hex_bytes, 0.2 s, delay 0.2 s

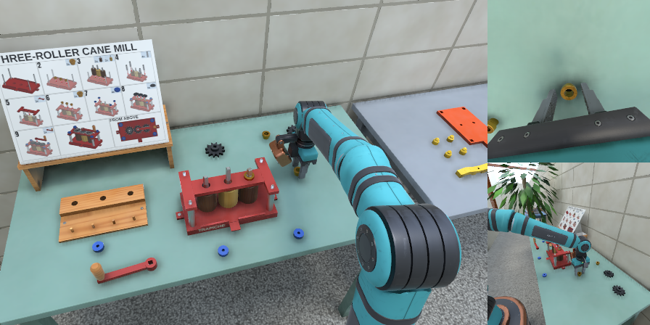R 212 844 793, 0 100 0, 27 0 -96, 47. Camera 869, 3 72 69, 100 -4 0

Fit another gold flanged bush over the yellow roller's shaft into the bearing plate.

8068007FE800800800FF8
